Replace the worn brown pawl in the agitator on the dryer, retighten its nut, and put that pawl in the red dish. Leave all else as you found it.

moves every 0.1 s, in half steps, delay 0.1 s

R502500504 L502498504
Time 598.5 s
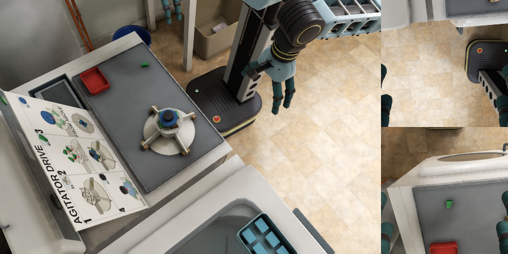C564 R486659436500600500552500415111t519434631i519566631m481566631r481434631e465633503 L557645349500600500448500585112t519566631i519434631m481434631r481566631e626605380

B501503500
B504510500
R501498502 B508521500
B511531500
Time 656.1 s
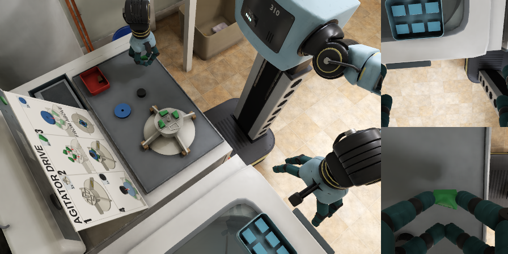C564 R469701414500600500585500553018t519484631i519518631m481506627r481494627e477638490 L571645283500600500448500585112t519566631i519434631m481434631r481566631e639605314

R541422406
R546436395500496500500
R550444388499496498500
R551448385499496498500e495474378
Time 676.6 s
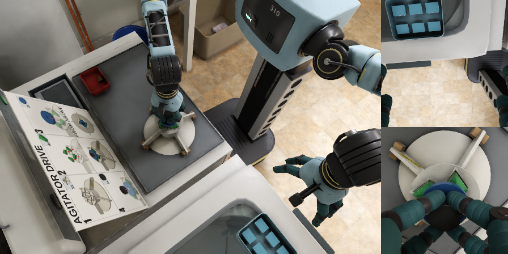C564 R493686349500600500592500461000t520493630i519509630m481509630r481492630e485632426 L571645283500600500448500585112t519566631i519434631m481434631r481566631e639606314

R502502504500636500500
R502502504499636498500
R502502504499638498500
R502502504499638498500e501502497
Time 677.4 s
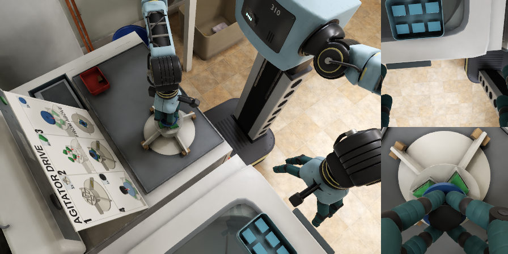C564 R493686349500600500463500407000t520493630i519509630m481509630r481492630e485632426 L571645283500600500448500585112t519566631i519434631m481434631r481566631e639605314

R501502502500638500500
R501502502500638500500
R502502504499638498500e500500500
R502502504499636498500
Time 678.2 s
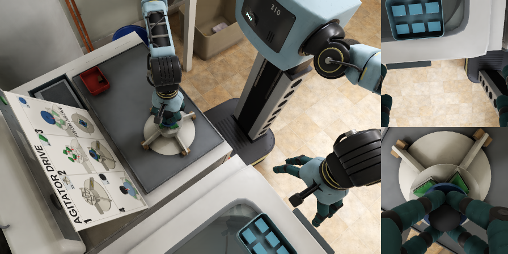C564 R493687349500600500410500544000t520493630i519509630m481509630r481492630e485632426 L571645283500600500448500585112t519566631i519434631m481434631r481566631e639605314

R500502504500630500500m500484492
R500502504500592500500t499504497i500489494m500490495r500511494
R502502504500540500500t499493500i500502499m500503499r500497499e502496499 Le497500499
R502502504500468500500t499486501i500512500m500512501r500488500
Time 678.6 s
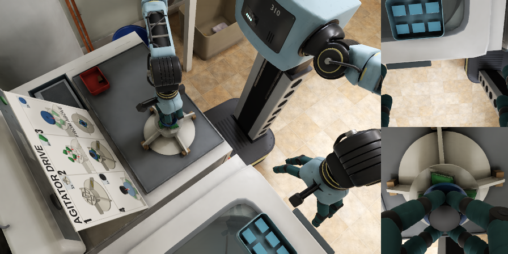C564 R493687349500600500452500588000t520493630i519509630m481509630r481491630e485632426 L571645283500600500448500585112t519566631i519434631m481434631r481566631e639605314

R502500504500412500500t499486502i500513501m500513502r500487501
R501498502498374501500t499488501i500513501m500513501r500487501
R501498502498360501500t500496501i500506501m500505501r500494501e501502497
R502498504498354501500i500502500m500501500r500498500
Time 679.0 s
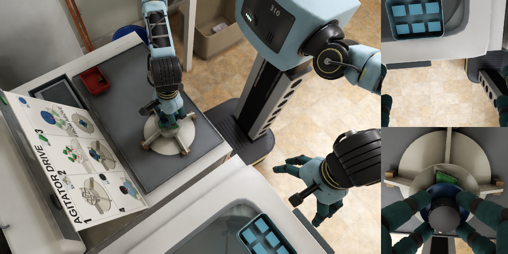C564 R493687349500600500420500560029t519477631i519522631m481523631r481478631e485632426 L571645283500600500448500585112t519566631i519434631m481434631r481566631e639605314

R502498504500354500500t500502500i500499500r500501500
R500498504500354500500e501498497 Le497500499
R499498503500354500500
R499498503500354500500
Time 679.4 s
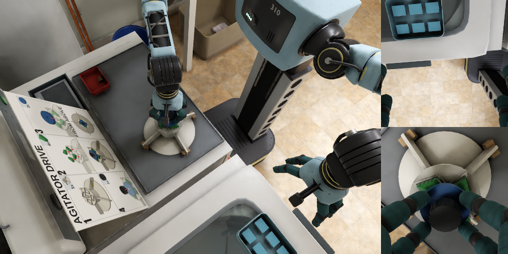C564 R493687349500600500402500481028t519478631i519522631m481523631r481478631e485632426 L571645283500600500448500585112t519566631i519434631m481434631r481566631e639604315

R502498504500354500500
R502498504500354500500e504500498
R502498504500354500500
R499498503498354501500
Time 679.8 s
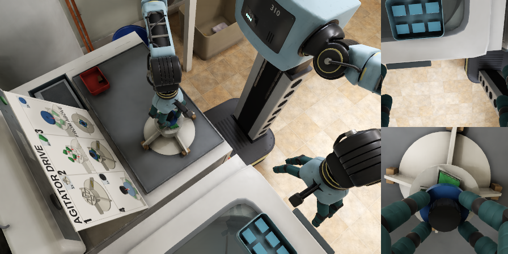C564 R493687349500600500439500421028t519478631i519522631m481523631r481478631e485632426 L571645283500600500448500585112t519566631i519434631m481434631r481566631e639604315

R501498502498354501500e502498499
R502500504499354503500
R502498504501354502500
R500498504501354502500
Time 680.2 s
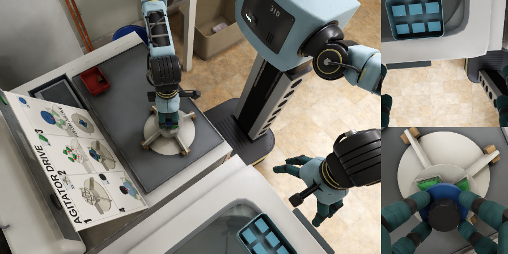C564 R493687349500600499528499404028t519478631i519522631m481523631r481478631e485632426 L571645283500600500448500585112t519566631i519434631m481434631r481566631e639605315

R501498502501354502500e503500496
R501498502500354500500 Le497502495
R502498504500354500500
R502500504500354500500e503500496
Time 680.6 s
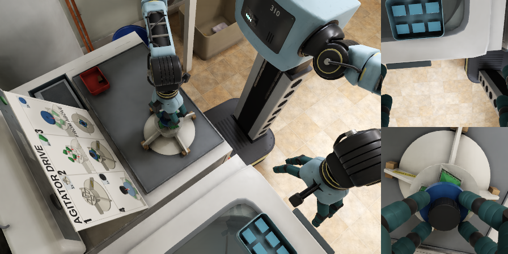C564 R493686349500600500585500447028t519478631i519522631m481523631r481478631e485632426 L571645283500600500448500585112t519566631i519434631m481434631r481566631e639605315

R500498504501354502500
R500498504499354503500
R500498504499352503500t500505500i500496500m500495500r500505500
R502498504500354500500e501498497
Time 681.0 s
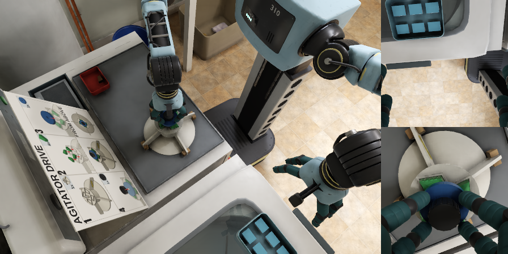C564 R493686349500600500593500536027t519478631i519522631m481522631r481478631e485633426 L571645283500600500448500585112t519566631i519434631m481434631r481566631e639605314

R501498502500354500500t500505500i500496500m500495500r500505500
R501498502500354500500t500505500i500496500m500495500r500505500
R499500503498360501500t500505500i500496500m500495500r500505500
R500500504498400501500t500505500i500496500m500495500r500505500
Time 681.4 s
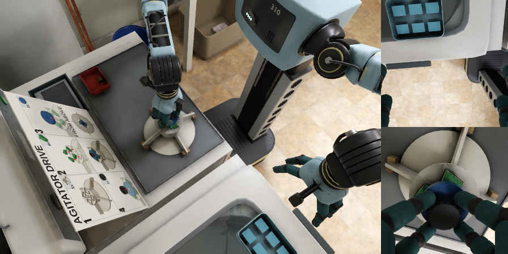C564 R493686349500600500536500593015t519485631i519517631m481516631r481484631e485633426 L571645283500600500448500585112t519566631i519434631m481434631r481566631e639605314

R500498504498444501500t500505500i500496500m500495500r500505500
Rt500499500i500496500m500498500r500505500
R502498504t500499500i500496500m500501500r500499500
Rt500502499i500499500m500498499r500502499
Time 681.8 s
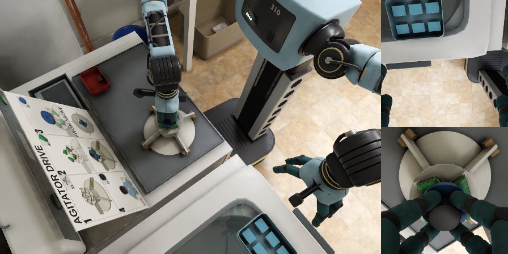C564 R493686349500600500502500600009t519488631i519513631m481513631r481488632e485633426 L571645283500600500448500585112t519566631i519434631m481434631r481566631e639605314

Rt500507498i500493497m500491497r500509496
R502498504500526500500t500511496i500487494m500485494r500515493e503492496 Le496500500
R502498504500570500500r500515494
R502498504500612500500r500513495
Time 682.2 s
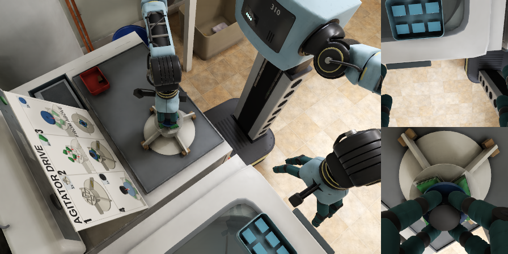C564 R493686349500600500504500600004t519490631i519511630m481510631r481490630e485633426 L571645283500600500448500585112t519566631i519434631m481434631r481566631e639605314

R502498504500636500500i500488495m500487494r500513494
R502498504500644500500t499510496i500486494m500485493r500515493e504496495
R502498504500646500500t499511495i500485493m500483492r500517492
R502498504499646498500i500484492m500483491r500517491
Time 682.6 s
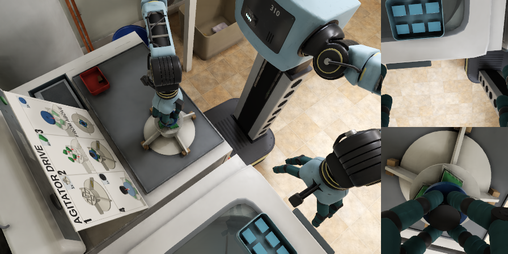C564 R493686349500600500566500575002t519491630i519510630m481510630r481491630e485633426 L571645283500600500448500585112t519566631i519434631m481434631r481566631e639605315

R502498504499648498500m500483491r500517491
R502498504499648498500e503498496 Le495500498
R502496504500648500500
R502496504500648500500
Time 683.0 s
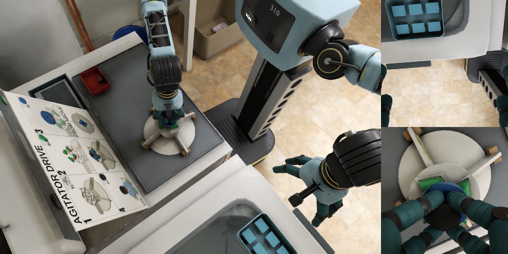C564 R493687349500600500600500501001t519492630i519510630m481509630r481491630e485633426 L571645283500600500448500585112t519566631i519434631m481434631r481566631e639604315

R502496504499648498500
R502498504499646498500e503498496
R502498504499646498500
R502496504499646498500
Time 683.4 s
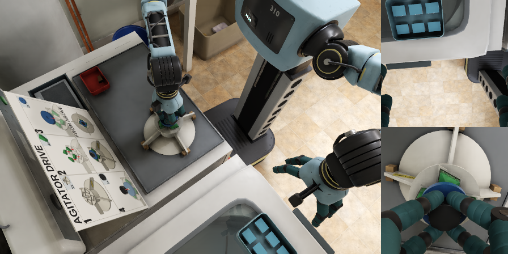C564 R493687349500600500560500420001t519492630i519510630m481509630r481491630e485632426 L571645283500600500448500585112t519566631i519434631m481434631r481566631e639605315

R502496504499648498500
R502498504500648500500e503500496
R502498504500648500500 Le497506495
R502498504500648500500
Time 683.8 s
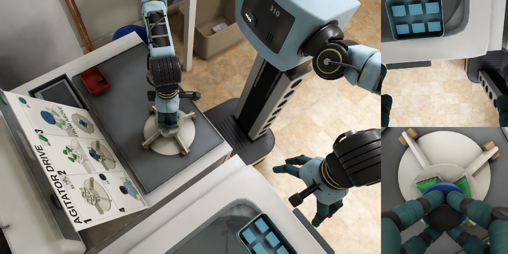C564 R493687349500600500481500402001t519492630i519510630m481509630r481491630e485632425 L571645283500600500448500585112t519566631i519434631m481434631r481566631e639604315

R502496504497648499500e499496503
R502496504497646499500
R502496504500646500500
R501498502500646500500
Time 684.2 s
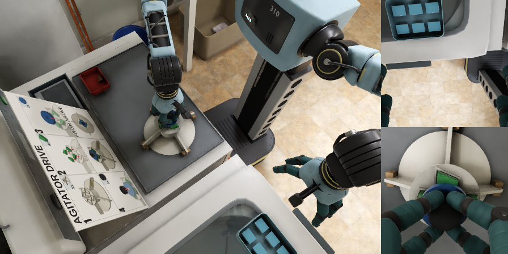C564 R493687349500600500420500440001t519492630i519510630m481509630r481492630e485632426 L571645283500600500448500585112t519566631i519434631m481434631r481566631e639606314

R501498502500648500500e503498496
R502498504498648501500
R502498504500648500500
R502498504499648498500e502496499 Le497500499
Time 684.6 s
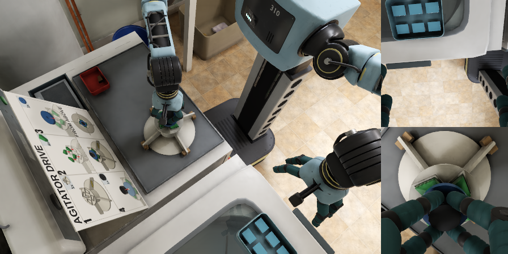C564 R493687349500600500402500519001t519492630i519510630m481509630r481492630e485632426 L571645283500600500448500585112t519566631i519434631m481434631r481566631e639605314

R502496504499648498500
R500496504500620500500t499508496i500487494m500486493r500514493
Rt499500498i500497497m500496497r500503497
R502496504500504500500t499490500i500508500m500509500r500491500
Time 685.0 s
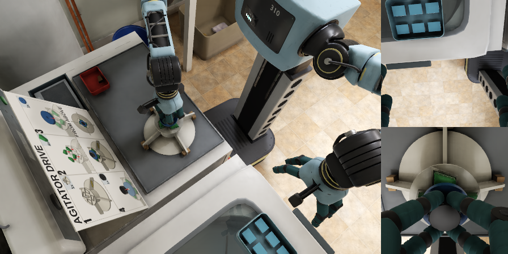C564 R493687349500600500452500588002t519492630i519510630m481509630r481491630e485632426 L571645283500600500448500585112t519566631i519434631m481434631r481566631e639605314

R502498504498438501500t499487501i500512501m500513501r500487501
R502496504498390501500t499487501i500512501m500513501r500487501e502498499
R500498504499364503500t500493501i500508501r500492501
R499500503501356502500t500498501i500503501m500503501r500497501
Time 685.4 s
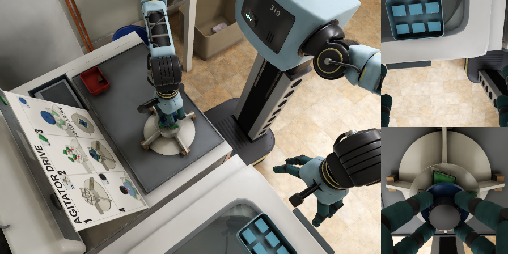C564 R493687349500600500433500574024t518479631i519520630m481520631r481480631e485632426 L571645283500600500448500585112t519566631i519434631m481434631r481566631e639605314

R499500503501354502500t500501500e503498496
R501500502500354500500i500499500m500499500
R502498504500354500500r500501500
R502498504500354500500
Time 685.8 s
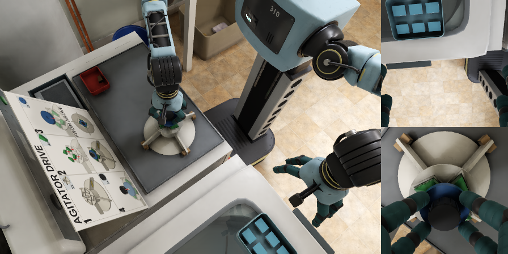C564 R493687349500600500400500502029t518478631i519523631m481523631r481477631e485632426 L571645283500600500448500585112t519566631i519434631m481434631r481566631e639605314

R500498504500354500500e502498499
R501500502500354500500
R501500502500354500500
R501498502500354500500
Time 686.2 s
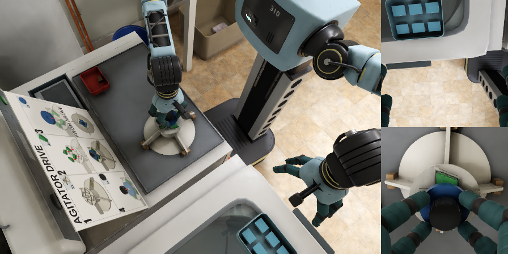C564 R493687349500600500439500421028t518478631i519522631m481522631r481478631e485632426 L571645283500600500448500585112t519566631i519434631m481434631r481566631e639605314

R500498504500354500500e501502497
R500498504500354500500
R500500504498354501500
R502500504498354501500e503498496 Le497500499
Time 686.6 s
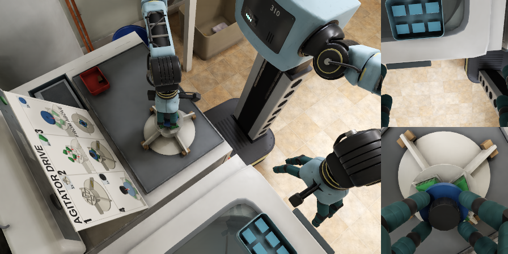C564 R493686349500600500518500402028t518478631i519522631m481522631r481478631e485632426 L571645283500600500448500585112t519566631i519434631m481434631r481566631e639605314

R502500504499354503500
R501498502501354502500
R502498504501354502500
R502498504500354500500e503500496
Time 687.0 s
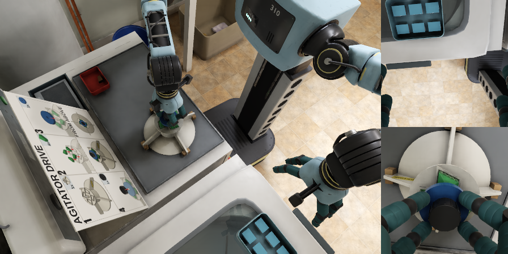C564 R493687349500600499579500438028t518478631i519522631m481522631r481478631e485632426 L571645283500600500448500585112t519566631i519434631m481434631r481566631e639605315

R502498504500354500500
R500500504500352500500
R501500502499352503500
R499500503499354503500t500505500i500496500m500495500r500506500e501498497
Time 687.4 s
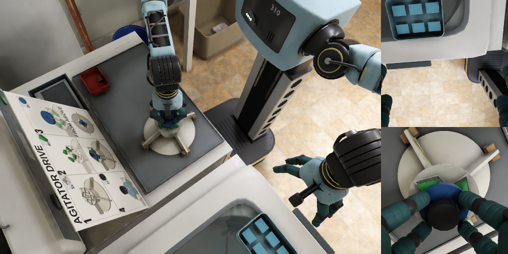C564 R493686349500600500599500517028t518478631i519522631m481522631r481478631e485632426 L571645283500600500448500585112t519566631i519434631m481434631r481566631e639604315

R501498502499354503500 Le498508496
R500498504500354500500t500505500i500496500m500495500r500506500
R502498504500354500500t500505500i500496500m500495500r500506500e503500496
R500498504500378500500t500505500i500496500m500495500r500506500
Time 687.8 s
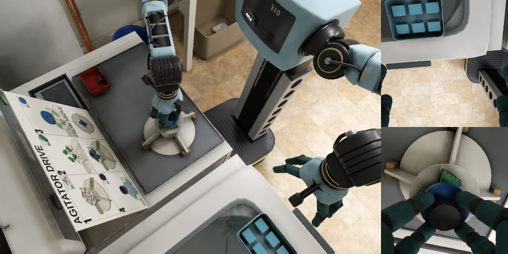C564 R493687349500600500545500589018t518483631i519518631m481517631r481484631e485633426 L571645283500600500448500585112t519566631i519434631m481434631r481566631e639605314

R500498504498422501500t500505500i500496500m500495500r500506500
Rt500505500i500496500m500495500r500501499
Rt500499500i500496500m500499500r500500499
Ri500496500m500501500
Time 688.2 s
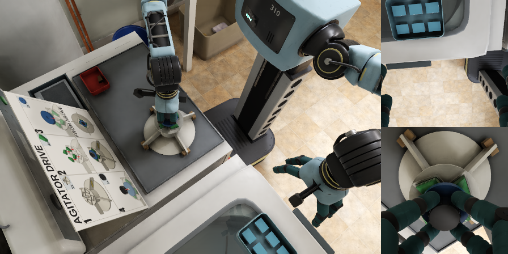C564 R493686349500600500503500600009t519488631i519514631m481513631r481487632e485632426 L571645283500600500448500585112t519566631i519434631m481434631r481566631e639605314

Ri500495500
R501500502500508500500t500504499i500496498m500494498r500506498
R501500502500546500500t500509497i500490495m500487495r500513495
R501500502500592500500t500513494i500483491m500481491r500520491e503500496
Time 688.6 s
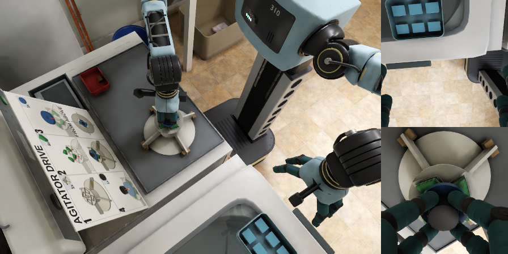C564 R493687349500600500504500600006t519488631i519511631m481512631r481487631e485633426 L571645283500600500448500585112t519566631i519434631m481434631r481566631e639605314

R502498504500628500500t500512495m500481491
R502498504500642500500i500484492e503496496 Le497500499
R502496504500646500500
R502496504500646500500
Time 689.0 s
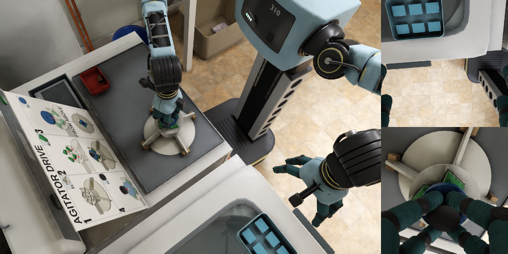C564 R493687349500600500566500575001t519491630i519509630m481509630r481490630e485632426 L571645283500600500448500585112t519566631i519434631m481434631r481566631e639605314

R502496504499648498500e503498496
R502498504499648498500
R502498504499648498500
R502498504499646498500e503498496
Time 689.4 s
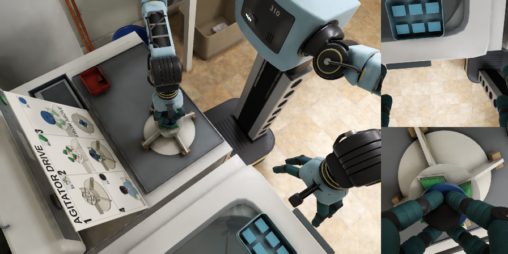C564 R493687349500600500599500511001t519491630i519509630m481509630r481490630e485632426 L571645283500600500448500585112t519566631i519434631m481434631r481566631e639605314

R500496504500646500500
R500496504500646500500
R502498504499648498500e503498496
R502498504499648498500
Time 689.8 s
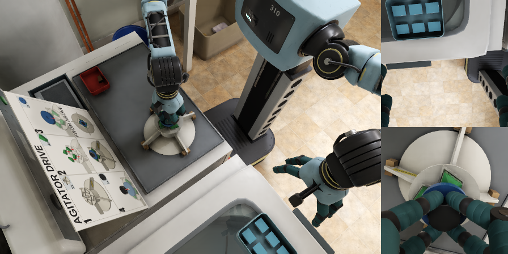C564 R493687349499600500568500427001t519491630i519509630m481509630r481490630e485632426 L571645283500600500448500585112t519566631i519434631m481434631r481566631e639605314

R500498504499648498500
R502496504499648498500
R502496504500648500500e503500496
R502498504500646500500
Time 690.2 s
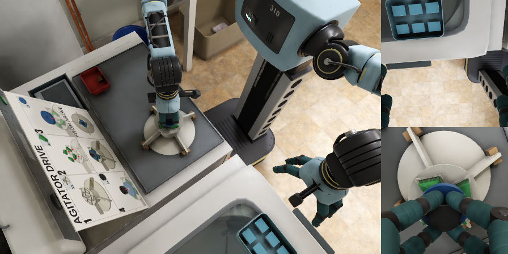C564 R493687349500600500491500400001t519492630i519509630m481509630r481490630e485633426 L571645283500600500448500585112t519566631i519434631m481434631r481566631e639605314

R502498504500646500500e501494497 Le497498499
R502498504499646498500
R502496504497648499500
R502496504499648498500e501496502
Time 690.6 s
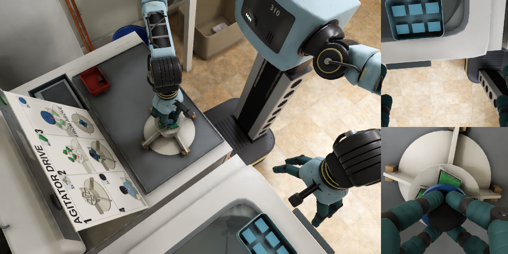C564 R493687349500600500427500432001t519492630i519509630m481509630r481490630e485632425 L571645283500600500448500585112t519566631i519434631m481434631r481566631e639605314

R502498504500648500500
R502498504500648500500
R502498504500646500500
R502498504498646501500e501500497
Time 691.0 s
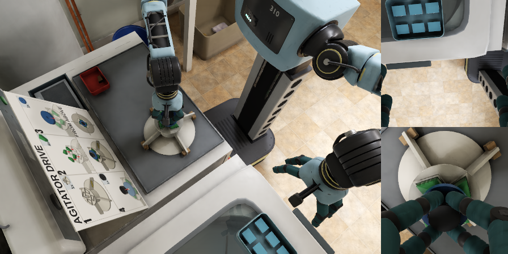C564 R493687349500600500402500519001t519492630i519509630m481509630r481491630e485632426 L571645283500600500448500585112t519566631i519434631m481434631r481566631e639605315

R502498504498646501500
R502498504500640500500t499507497i501488495m501487494r501513494
R502498504500598500500t500502499i500496498m500495498r500504498
R502498504500544500500t500499500i500501500m500501500r500499500
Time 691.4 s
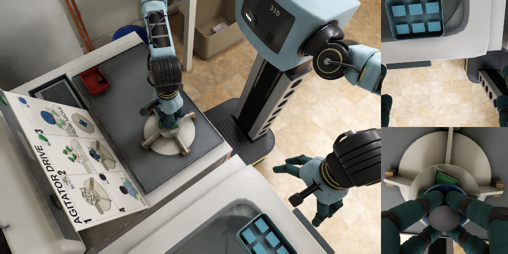C564 R493687349500600500446500584002t519491630i519509630m481509630r481490630e485632426 L571645283500600500448500585112t519566631i519434631m481434631r481566631e639605315

R502498504500470500500t500497500i500503500m500503500r500497500e503496496
R502498504500410500500t500496500i500504500m500504500r500496500
R502498504500372500500t499489500i500511500m500511500r500490500
R502498504498358501500t499487501i500512500m500513500r500489500e501500497
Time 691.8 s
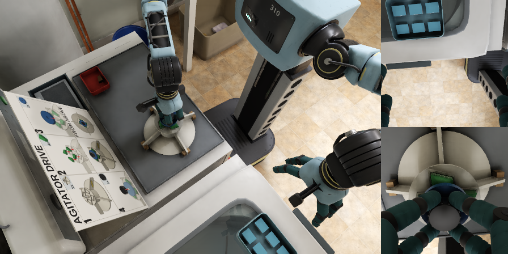C564 R493687349500600500440500580008t520488630i519513630m481512630r481487631e485632426 L571645283500600500448500585112t519566631i519434631m481434631r481566631e639605314

R499498503498356501500m500510500r500493500
R499498503500354500500t500497500i500503500m500503500
R499498503500354500500t500501500i500499500e503498496 Le497500499
R502498504500354500500
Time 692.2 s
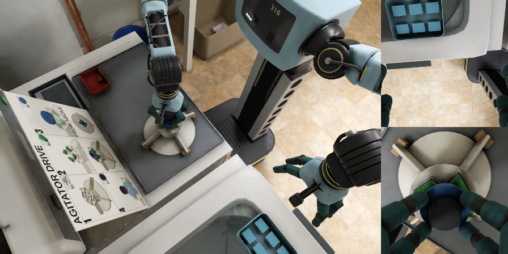C564 R493687349500600500400500502031t519477631i519524630m481523631r481478631e485632426 L571645283500600500448500585112t519566631i519434631m481434631r481566631e639604314

R502498504500354500500i500499501
R502498504500354500500
R500498504500354500500e504500498
R499500503498354501500
